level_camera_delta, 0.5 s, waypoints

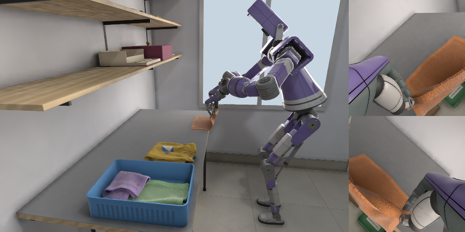R 280 455 1610, 0 100 0, -100 0 -2, 0, tips 15 37 123, 16 56 124, 7 45 63, -10 43 55. L 226 455 1384, 0 100 0, 91 0 -42, 0, tips 16 -39 123, 16 -54 124, 7 -45 62, -10 -44 55. Base. Camera 569, -1 32 95, 100 3 0

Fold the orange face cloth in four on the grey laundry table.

R473513506500500495500t501508497i501492497m500500500r500500500 L473513505498500495500t500491497i501507497m500500500r500500500
